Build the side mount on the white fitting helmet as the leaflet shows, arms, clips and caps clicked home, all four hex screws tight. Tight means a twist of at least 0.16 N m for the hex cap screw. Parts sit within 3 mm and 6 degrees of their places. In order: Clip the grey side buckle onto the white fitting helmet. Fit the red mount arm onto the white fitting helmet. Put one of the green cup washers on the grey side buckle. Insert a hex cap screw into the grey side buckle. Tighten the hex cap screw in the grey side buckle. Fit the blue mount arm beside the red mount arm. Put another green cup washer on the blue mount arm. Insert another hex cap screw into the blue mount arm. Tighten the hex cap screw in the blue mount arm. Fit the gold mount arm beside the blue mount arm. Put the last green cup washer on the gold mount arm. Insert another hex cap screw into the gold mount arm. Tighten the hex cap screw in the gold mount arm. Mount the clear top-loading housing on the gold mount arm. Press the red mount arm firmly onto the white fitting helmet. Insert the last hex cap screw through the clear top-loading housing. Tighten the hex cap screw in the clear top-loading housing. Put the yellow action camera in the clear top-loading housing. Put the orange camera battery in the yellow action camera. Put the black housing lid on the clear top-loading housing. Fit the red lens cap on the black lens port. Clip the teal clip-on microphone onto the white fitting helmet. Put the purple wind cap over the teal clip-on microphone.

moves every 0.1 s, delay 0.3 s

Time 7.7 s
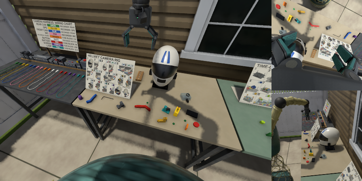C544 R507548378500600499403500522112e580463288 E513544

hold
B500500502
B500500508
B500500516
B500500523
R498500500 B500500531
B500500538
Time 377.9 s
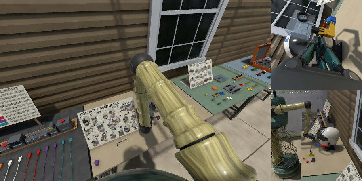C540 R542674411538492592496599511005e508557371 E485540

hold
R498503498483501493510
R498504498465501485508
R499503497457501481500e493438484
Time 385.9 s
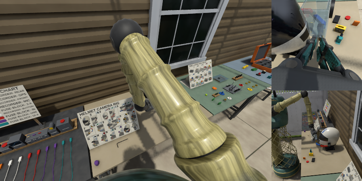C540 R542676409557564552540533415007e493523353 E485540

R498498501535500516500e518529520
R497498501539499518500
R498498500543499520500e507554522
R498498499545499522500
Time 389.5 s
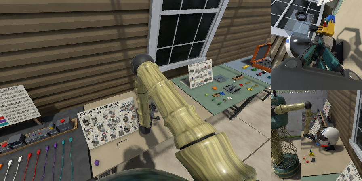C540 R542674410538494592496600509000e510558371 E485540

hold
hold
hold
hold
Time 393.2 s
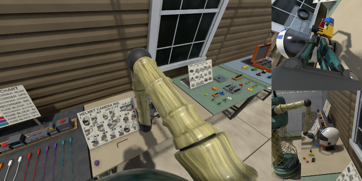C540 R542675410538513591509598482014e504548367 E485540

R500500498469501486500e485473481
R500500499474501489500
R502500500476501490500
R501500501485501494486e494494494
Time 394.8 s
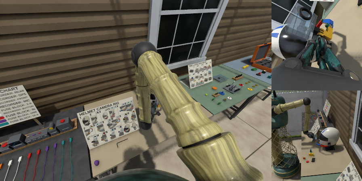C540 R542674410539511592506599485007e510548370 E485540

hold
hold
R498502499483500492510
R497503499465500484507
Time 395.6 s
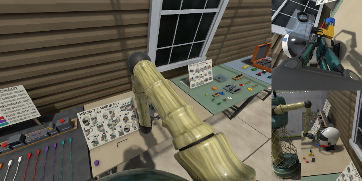C540 R542674410538505592505600493017e504552368 E485540

R501500498464501484500e488464479
R500499499470501487500
R501500500475501489500
R502501500477502490486e483494487
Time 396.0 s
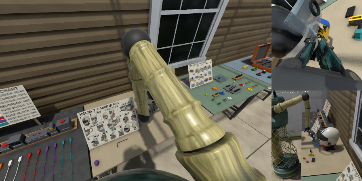C540 R542676409546547575531571437014e500529359 E485540

R500500501491501497500e504495499
R499499501511500506500e532497516
R501499501522500510500e539503522
R500499501527500513500
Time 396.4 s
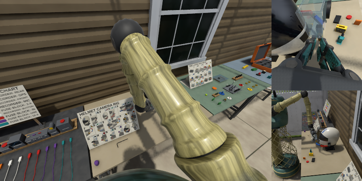C540 R543676409557564552540534415012e493523352 E485540

R498499501533500516500e520526520
R497499501537500517500
R498499501541499519500e508550522
R498498500545499521500
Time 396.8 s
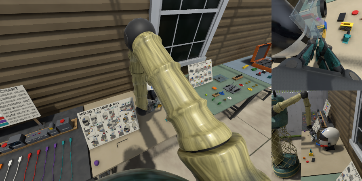C540 R542676409550555567534559427007e504524359 E485540

R498498499545499521500
R498498498543499520510e491564510
R498500497518499509507e481530498
R497502498485499493500
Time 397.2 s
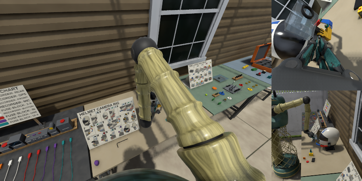C540 R542675410540526588515593466007e510543368 E485540

R499499499465500483500
R500501498457500479500e493437481
R501502499457501480500
R500502499459501482500
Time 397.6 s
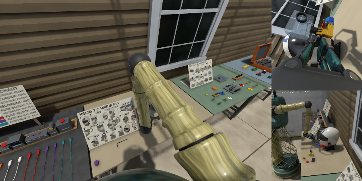C540 R542674410538503593501600497014e505554368 E485540

R500501499462501483500e489461478
R501500499469501486500
R501500499474501488500
R501500500476501489500e481492486
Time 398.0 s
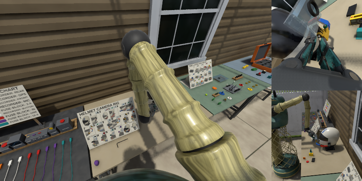C540 R542676409545545577529574440014e500530360 E485540

R500500501486501494486
R500500501504501503500e523496511
R501500500518500509500e542500522
R501499502525500512500
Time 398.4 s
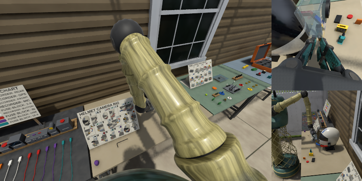C540 R543676409555562557539541418014e493523352 E485540

R499499502531500514500e521521519
R498498502535500517500
R498499501539499519500
R499498500543499520500e505557522
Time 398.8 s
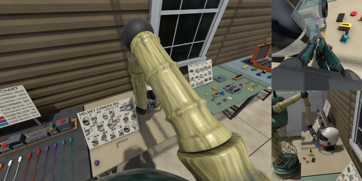C540 R542676409551557565535555424007e503523358 E485540

R499498500545499521500
R498498499544499520500e500566515
R498499498537499517500e487557505
R499500498521499509500
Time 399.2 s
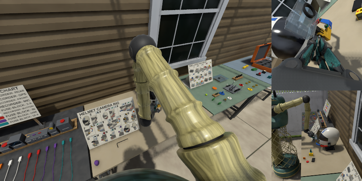C540 R542675410541530586518590460007e509541367 E485540

hold
hold
hold
R498502499483500493510
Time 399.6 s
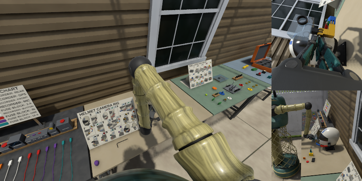C540 R542674410538487592493598517007e506562370 E485540

R498503499466501485507
R499502498458501481500
R500501499455501479500
R501501499457500481500
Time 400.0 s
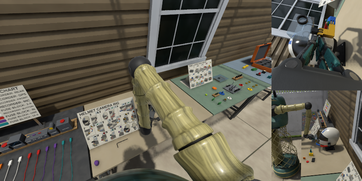C540 R542674410538494592497600508010e505559369 E485540

R501501499461501482500e496452480
R501500499464501484500
R501500499470501487500
R501499499475501489500
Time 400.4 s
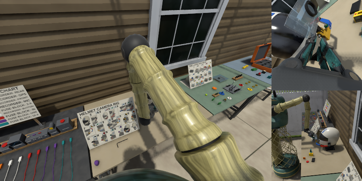C540 R542676410543539581525581448014e500534361 E485540

R500500500478501490486
R500499501492501496500e501496499
R500500501510501505500e532497516
R502500502521500510500e549501526
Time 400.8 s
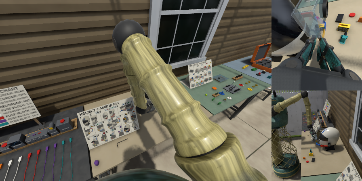C540 R543676409554562557539542418014e493523353 E485540

R501499502526500513500e541510524
R499499502532500516500e526523522
R498499502536500517500
R499499502541499519500e508550522
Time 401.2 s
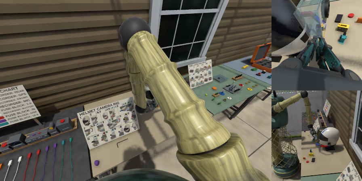C540 R542676409553559561537549421007e503522357 E485540

R499498501545499521500
R499498500546499522500e495568516
R499498499543499520500e493566511
R498499498532499515500e494549506
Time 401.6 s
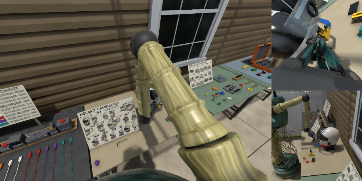C540 R542675410542533585519588457007e511536366 E485540

R499500498515499507500
hold
hold
R499501499498500500510
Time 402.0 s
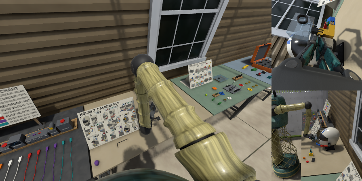C540 R542674410538490592494599514006e509561371 E485540

R498502499484500493507
R498502499467500485500
R499501498459501481500
R500501498456501480500
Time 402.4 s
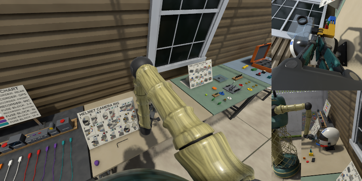C540 R542674410538488592493598516007e508562371 E485540

R501501499458501481500e498442480
R501501500460501482500
R501501499464501484500
R500500499470501487500e484477481
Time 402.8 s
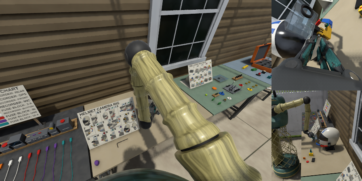C540 R542675410541529587519590461014e503539365 E485540

R500499500475501489500
R502500500477501490486e483493487
R501500501492501496500e503496500
R500500501511501505500e531499516
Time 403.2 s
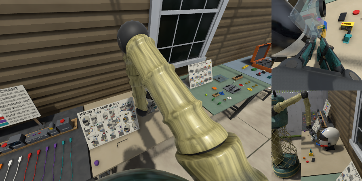C540 R542676409552558563537551422014e498524356 E485540

R500500502522500511500e538503521
R500499502527500513500e529513520
R499499502532500515500
R498499502537499518500e514538521
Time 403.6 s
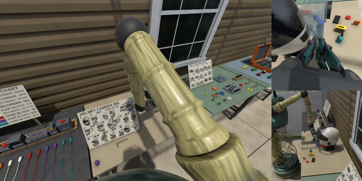C540 R543676409556563553539537416007e500522356 E485540

R498499501541499519500
R499498500545499521500e506563522
R498498500546499521500
R498498499543499520500e494566511
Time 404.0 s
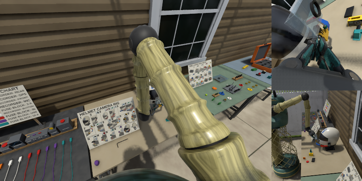C540 R543675410545546577527575439006e509531364 E485540

R498499498531499514500e484547502
R498500498514499506500
hold
hold
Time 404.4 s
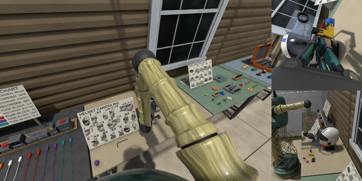C540 R542674410538496592497600505006e510557371 E485540

hold
R498502499484500493510
R497503499466500485507
R498502498458501481500
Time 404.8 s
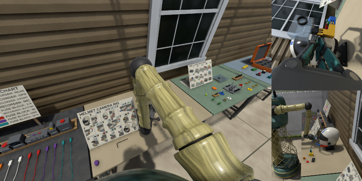C540 R542674410538487591493598517006e507562371 E485540

R500501499456501480500e497434481
R501501499458501481500
R501501499460501482500
R501500499464501484500
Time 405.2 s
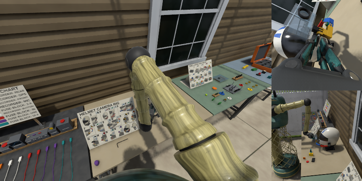C540 R542675410539517590512596476013e503546366 E485540

R500499499470501487500e486476482
R501499500475501489500
R502500500477501490500
R500500500484501493500
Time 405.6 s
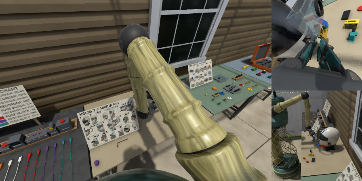C540 R542676409548550572532566432013e498526357 E485540

R499499500493501497500
hold
hold
hold
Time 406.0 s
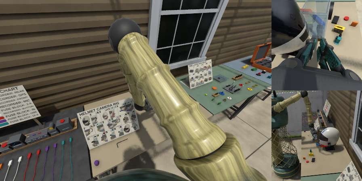C540 R543676408558565549540529413013e492522351 E485540

hold
R500500500500500500487
Re506499503
Re511497505
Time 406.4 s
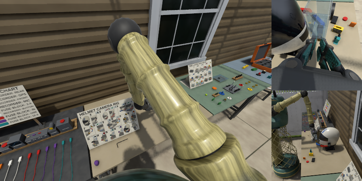C540 R542676409558566548540528413013e491522351 E485540

hold
hold
R500500501508500503500e517500509
R501500501518500508500e538498519
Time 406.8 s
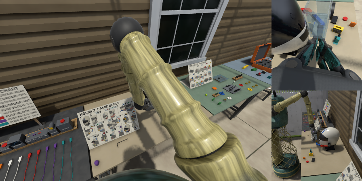C540 R543676409558566548540528413007e494522353 E485540

R501500501521499511500e539503520
R500499501515499507500
R499500501506500503500
hold
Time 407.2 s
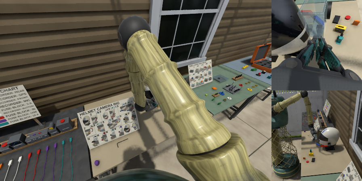C540 R543676409555562555538541417007e503521357 E485540

hold
hold
hold
R500499501514500506500e510510509
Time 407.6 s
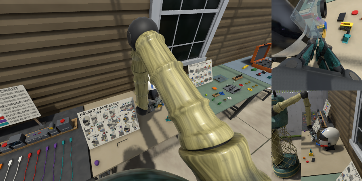C540 R543675409551558564535554423007e508522360 E485540

R500499501525500512500
R500500501519499509500
R500500500508499503500
hold
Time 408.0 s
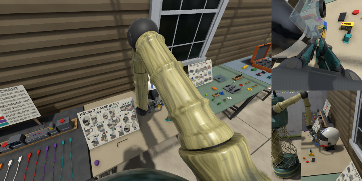C540 R543675409550554568533561428007e509524361 E485540

hold
hold
hold
R499499500514500507500
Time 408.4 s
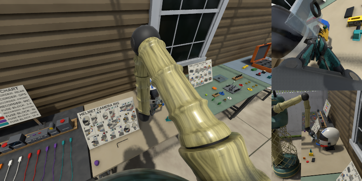C540 R543675409545545577528575440007e511529364 E485540

R499499500525500513500e508531514
R499500500519499509500
hold
hold
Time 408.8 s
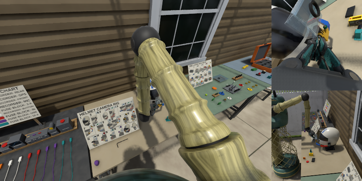C540 R542675410544541580524581446007e511531365 E485540

hold
R500499499514500507500
R499499499526500513500
R499500499519499509500
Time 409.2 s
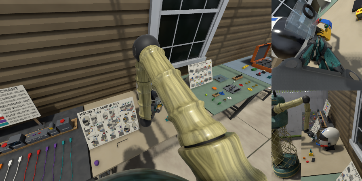C540 R542675410541530586518590461007e512538367 E485540

hold
hold
R500500499501500500500
hold
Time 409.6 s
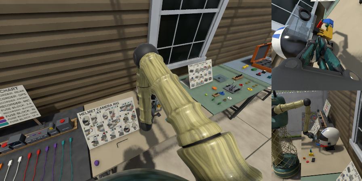C540 R542675410538514591508598482007e512547370 E485540

hold
R499500499514500507500e505521506
R499499498525500512500e500539507
R499500498519500508500
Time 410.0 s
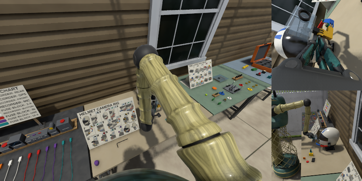C540 R542674410538511592507599485006e512548370 E485540

R499500498508500503500
R499500498
hold
Re494501498
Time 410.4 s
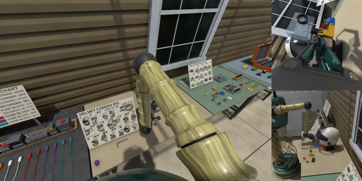C540 R542674410538494592496600508006e512558372 E485540

R499500498504500502500e486507496
R499500498507500504500e482511495
R499500498505500503500
hold
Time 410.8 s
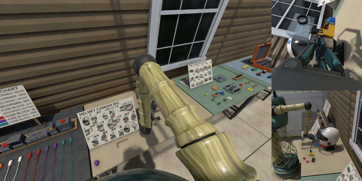C540 R542674410538492592495599510006e511559372 E485540

R499501498
hold
R499501499500501500510
R498501499490501495507
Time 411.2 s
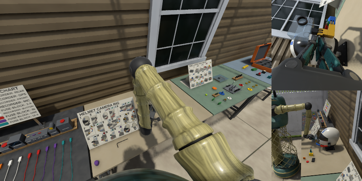C540 R543674410538487592492598517006e507562371 E485540

R498501500473500488500
R498500500461500482500
R499501499456501479500
R501502499456501480500
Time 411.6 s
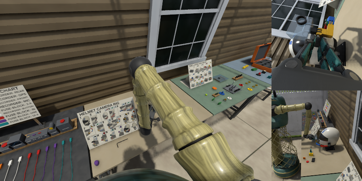C540 R542674409538491592495599512014e506560370 E485540

R501502499459501482500e496447479
R501501499462501483500
R501500499468501485500e485473480
R500499499473501488500
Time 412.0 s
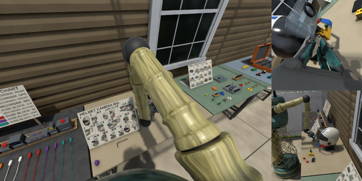C540 R542675410542535584523585453014e501536362 E485540

R501499500476501490500
R501499500481501492500
R500500500490501496500
hold
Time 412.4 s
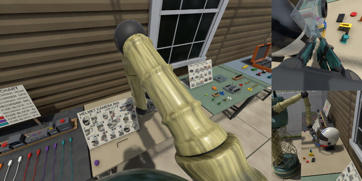C540 R543676409553560560538546420014e495523354 E485540

hold
hold
hold
R500499500499500499486e503499502
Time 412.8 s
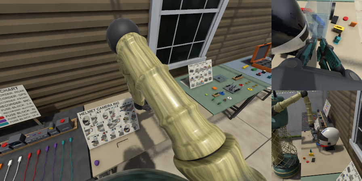C540 R543675409558566548540529413014e491522351 E485540

Re508498504
R500500500500500500500e511498505
hold
R500500500504500502500e509499505
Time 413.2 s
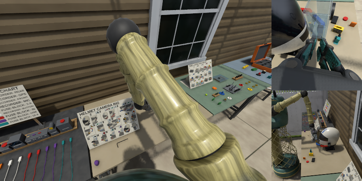C540 R543675409558566548540528413012e491522351 E485540

R500500501514500506500e527499515
R500500501521500510500e541502522
R500500501518499509500
R500500500509499505500
